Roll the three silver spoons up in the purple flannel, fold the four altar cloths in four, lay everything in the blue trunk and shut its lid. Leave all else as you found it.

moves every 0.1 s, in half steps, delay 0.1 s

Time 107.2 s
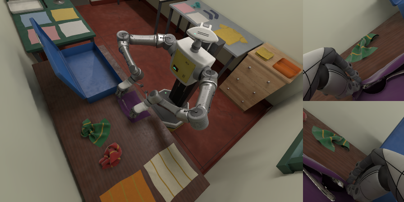C557 R467736406473594480424466445001t518545632i525563634m507562634r489545564e464676507 L495737363472594480576534555000t519449633i527438637m506448633r489454560e587662330

Rr500499506 Lt500490496
Lt500490496
Rr500500501 Lt500490496
Lt500490496
Lt500490496
Lt500490496
Lt500490496
Lt500490496
Rm500501500 Lt500490496
R500492500501500498500t500498500i500502500m500503500 Lt500490496
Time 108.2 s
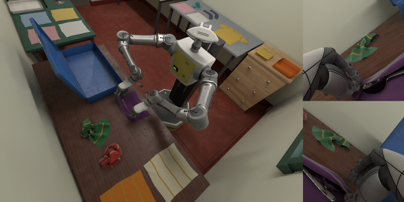C557 R467736406473594480424466445025t515530634i525571636m507571636r489544571e464676507 L495737363472594480576534555000t519449633i527438637m506448633r489454560e587662330

R500486500502500497500t500499500i500501500m500501500 Lt500490496
R500480500504500495500t499497500i500503500m500503500 Lt500490496
R500478500505500494500t500499500i500501500m500501500 Lt500490496
R498478499505500494500t499496500i500504500m500504500 Lt500490496
R498480499505500494500t500499500i500501500m500501500 Lt500490496
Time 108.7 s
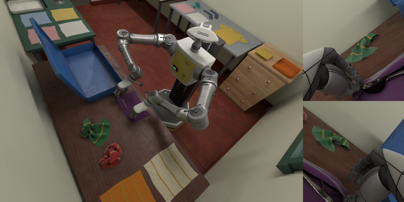C557 R467732405477596484422472444031t515527634i525574636m507574636r489544571e464672507 L495737363472594480576534555000t519449633i527438637m506448633r489454560e587662330

R498480499505500494500t499496500i500503500m500504500 Lt500490496
R498478499504500495500t500499500i500501500m500501500 Lt500490496
R498478499502500494500t499496500i500504500m500504500 Lt500490496
R500480500503500492500t499496500i500504500m500504500 Lt500490496
R500486500i500504500 Lt500490496
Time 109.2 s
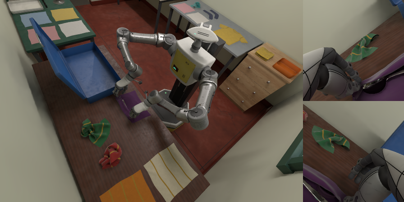C557 R466727405483598487421478443040t514522634i525579636m507579636r489544571e464668507 L495737363472594480576534555000t519449633i527438637m506448633r489454560e587662330

Lt500490496
Lt500490496
Lt500490496
Lt500491496
Lt500496498i498510497m501499501r500500502
Lt498508500i499501498m501490502r500501506
Lt497518502i500493499m501482503r500500508
Lt496521502i499491499m501480504r500503508
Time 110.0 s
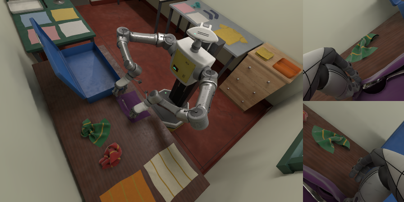C557 R466727405483598487420479443044t514521634i525581636m507581636r489544571e464668507 L495737363472594480576534555000t519449631i526436636m506447630r489455566e587662330

Lt496526503i499491499m502477505r500502506
Lt498512500i499496499m501491501
Lt500502500m500499500
Lt500498500i500501500m500503500
hold
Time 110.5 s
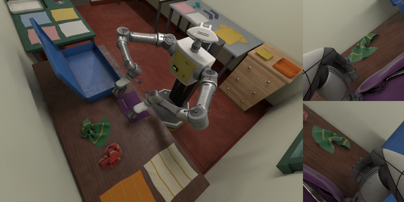C557 R466727405483598487420479443044t514521634i525581636m507581636r489544571e464668507 L495737363472594480576534555027t515471634i525428635m507427636r489457571e587662330

hold
R498496499502500497500 L500488500502500497500i500499500m500499500
R495494496505500494500 L500478500506500492500t500502500i500497500m500497500
R494492495505500494500 L501474498507500491500e501464506
R494492495505500494500 L501476498506500489500
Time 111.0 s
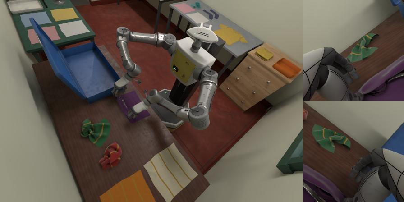C557 R465726404486599490420483443044t514521634i525581636m507581636r489544571e464667506 L495734363476596483578529556029t515472634i525426635m507426635r489457571e588657331

R494494495505500494500 L498476499506500489500t500502500i500499500m500499500
R492496494506500492500 L498480499509500489500t500502500i500498500m500498500
R489496494506500492500 L496480499509500489500
R489496494506500492500 L497482498507502488500
R491496493506498492500 L494484495507502488500
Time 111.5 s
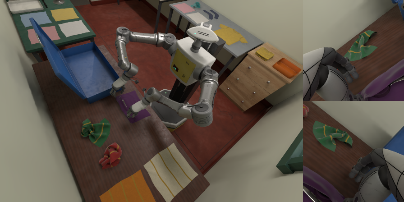C557 R463725403493600496419492442044t514521634i525581636m507581636r489544571e464666504 L495729363486599490580517557034t515474634i526424635m507424636r489457571e589650332

R492498491506498492500 L491486493510502487500
R490498490506496492500 L487488490510504487500
R489498489506494492500 L484488488508504486500
R487498487506494492500 L480488487508506486500
R487498487506494492500 L477488484508506486500e482478516
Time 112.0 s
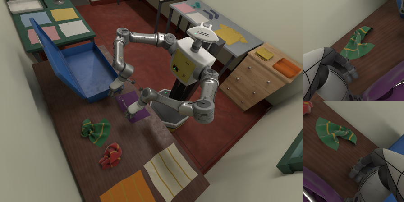C557 R460725400501600502421502439044t514521634i525581636m507581636r489544571e465666501 L491727360499600498584502555034t515474634i526424635m507424636r489457571e587644334

R487498487506492492500 L474490482508508486500e478480518
R488498486506492492500 L475492483508508486500
R492498491 L485494490
L495496496501502498500
R503498502500500500500
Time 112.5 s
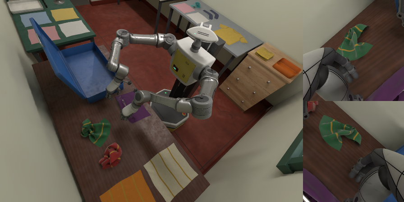C557 R457725397506600506424509435044t514521634i525581636m507581636r489544571e465667498 L486725357508600504586491550034t515474634i526424635m507424636r489457571e584641337

hold
R503498500t500499500m500501500 L504498501
R508498493500502497500i500501500 L515490491500508503500
R516498487501502496500 L526480480499516504500
R522498482502502497500t500498500i500502500m500502500 L534476476498522506500
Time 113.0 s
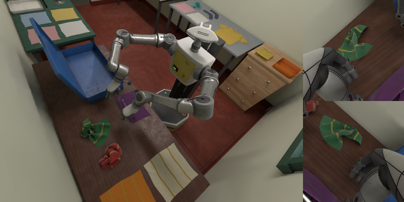C557 R459725396508599507424510436046t514520634i525582636m507582636r489544571e465667496 L489724355506600503589493546034t515474634i526424635m507424636r489457571e589640335

R520500480504502498500i500501500m500501500 L536476477498522506500
R519502482502502497500t500497500i500502500m500502500 L533478480499522504500
R518504484502502497500t500499500i500501500 L532480482499520504500
R517502485502502497500t500498500i500502500m500502500 L532482485499520504500
R518502484504502495500t500499500i500501500 L532482485499522504500e541486494
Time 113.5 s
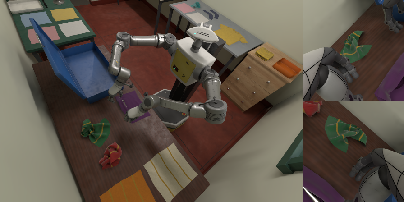C557 R464726391511599509423514438050t513518634i526584636m507585636r489544571e467667489 L497718349502600501596498528034t515474634i526424635m507424636r489457571e602639330

R517504485504502495500t500497500i500503500m500502500 L533484488500522503500e537486496
R517506485501502496500t500499500i500501500m500501500 L531486489499522502500
R516506487501502496500t500497500i500503500m500503500 L530490491499522502500
R516506487504502495500t500499500i500501500m500501500 L532492492499520502500
R516506487504502495500t500498500i500502500m500502500 L531494494500520500500
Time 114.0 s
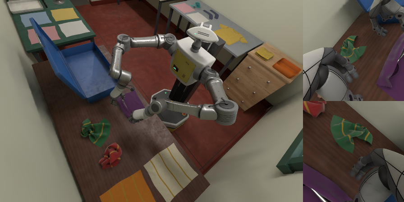C557 R468728387515598512423520439056t513515634i526587636m507587636r489544571e468669483 L505716346500600500600500508034t515474634i526424635m507424636r489457571e613636329

R514508486504502495500t500498500 L529496495500522500500
R516512487504502495500 L530498498500522500500
R516516487502502497500t500499500i500501500 L532498502500522500500
R513520487502502497500 L532498502500522500500
R513522487502502494500 L533498503500522500500
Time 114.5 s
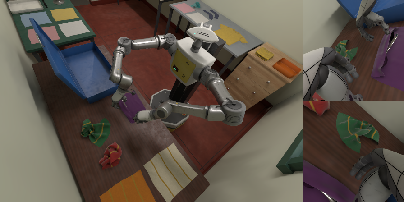C557 R472732383519597515423525442059t512513634i526588636m507588636r489544571e470671477 L513715345499600500599501488034t515474634i526424635m507424636r489457571e621634328

R513526487502504494500 L533498506501520498500
R514528488504502495500 L534498509501520498500
R513530490504502495500 L533498510500522500500
R510528490504502495500 L530500511500522500500
R507518495 L519500508
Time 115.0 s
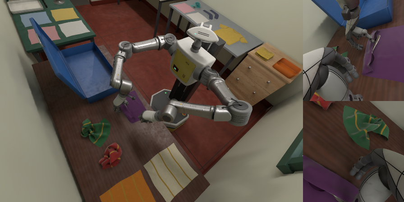C557 R475740379525595518423531444059t512513634i526589636m507588636r489544571e473675472 L521715346499600500595501469034t515474634i526424635m507424636r489457571e628634328

L506498505500504497500
hold
hold
hold
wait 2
R499498504
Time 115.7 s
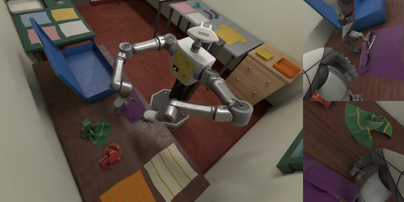C557 R475741379525595518423531445059t512513634i526589636m507588636r489544571e473676471 L522715346500600500594500467034t515474634i526424635m507424636r489457571e628634328

hold
hold
hold
R506498505
R511500509
R511500511
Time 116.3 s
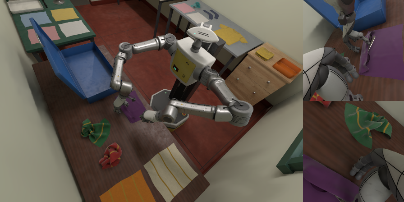C557 R476741379525595518423531445059t512513634i526589636m507588636r489544571e473676472 L522715346500600500594500467034t515474634i526424635m507424636r489457571e628634328

R510500510
R511498509
R511498509
R508498509
R507498508
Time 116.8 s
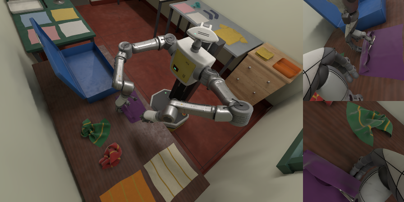C557 R479741381525595518423531445059t512513634i526589636m507588636r489544571e472676473 L522715346500600500594500467034t515474634i526424635m507424636r489457571e628634328

R507496508
R508494506
R508490506
R505488507
R505486507
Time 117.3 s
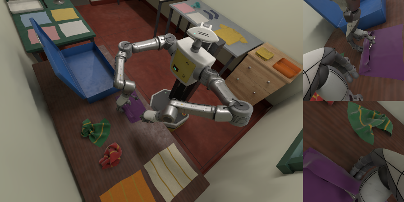C557 R480740383525595518423531444059t512513634i526589636m507588636r489544571e472675474 L522715346500600500595500467034t515474634i526424635m507424636r489457571e628634328

R505488507
R505488507
R505488507
R506488505
R506490505
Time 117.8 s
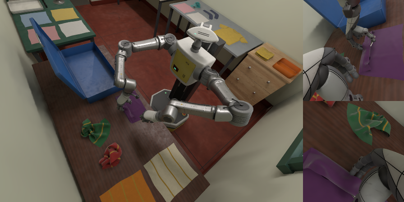C557 R481737384525595518423531445059t512513634i526589636m507588636r489544571e471673475 L522715346500600500595500467034t515474634i526424635m507424636r489457571e628634328

R505492504
hold
R500498503
hold
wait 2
R503494505
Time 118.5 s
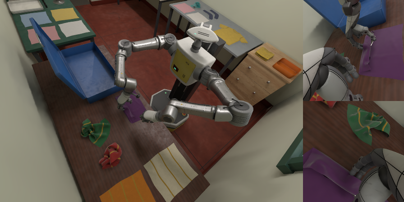C557 R482736384525595518423531445059t512513634i526589636m507588636r489544571e471673475 L522715346500600500595500467034t515474634i526424635m507424636r489457571e628634328

R507492508
R508492509
R508492509
R507492508
R508492506
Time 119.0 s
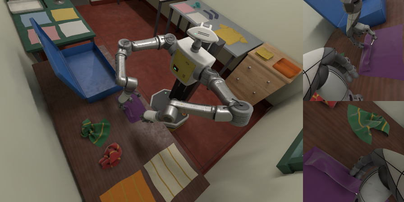C557 R484735385525595518423531445059t512513634i526589636m507588636r489544571e471672476 L522715346500600500594500467034t515474634i526424635m507424636r489457571e628634328

R509494507
R508496509
R508498509 L502498504
R508498509 Le493496502
R509498507
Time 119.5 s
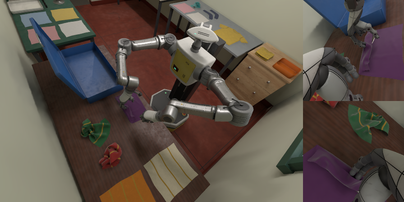C557 R486734387525595518423531445059t512513634i526589636m507588636r489544571e470671477 L522715347500600500595500467034t515474634i526424635m507424636r489457571e628634328

R509498507
R511498509
R510498510
R510498510
R508498509
